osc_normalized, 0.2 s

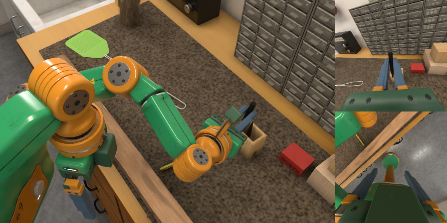R 278 15 300, 0 0 -100, 0 -100 0, 80. L 524 279 209, 45 83 -33, 86 -51 -9, 11. Camera 432 -201 790, -11 61 -78, 99 17 -1

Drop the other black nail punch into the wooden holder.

[0.002, 0.001, 0.000, 0.000, 0.000, 0.000, -1.00, 0.101, 0.069, -0.013, 0.208, -0.169, -0.001, 1.00]
